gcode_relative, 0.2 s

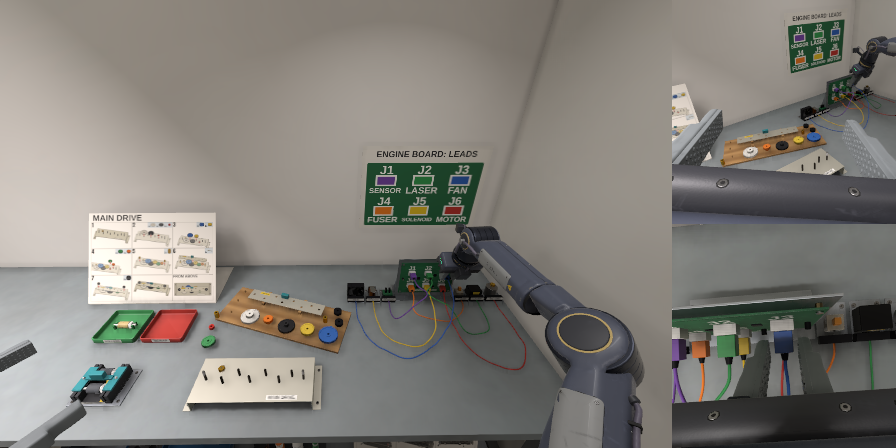R 729 -370 119, 46 0 -89, -1 -100 0, 25. L 257 325 372, 85 -52 -7, -52 -84 -17, 110. Base. Camera 63 -3 681, 87 -2 -49, -3 -100 0

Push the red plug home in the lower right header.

T1 G91 G1 X-8.2 Y0.0 Z12.5 A0.0 B-0.5 C0.0 S24.7
T2 G91 G1 X0.3 Y-0.1 Z0.0
